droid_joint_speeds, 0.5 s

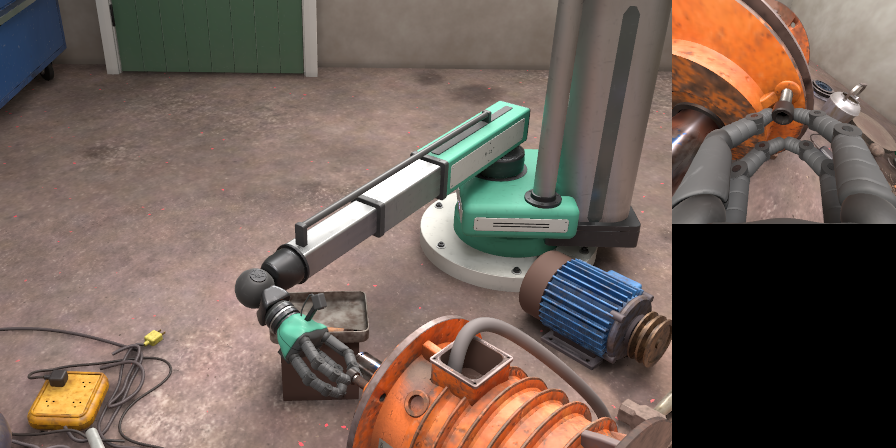R joints -54 210 210 72 -83 -23, 405 891 266, -69 65 -31, 52 75 41, 17, tips 19 -17 147, 18 16 146, -18 6 143, -18 -6 143. Torso joints 12. Camera 349 1907 1184, 6 -86 -51, -100 -6 -1

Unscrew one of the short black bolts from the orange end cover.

[0.00, 0.010, 0.010, 0.11, 0.00, -1.98, 0.99, 0.000, 0.023, -0.014, 0.000, -0.029, -0.020, 0.000, -0.029, -0.020, 0.000, 0.029, -0.020, 0.000]
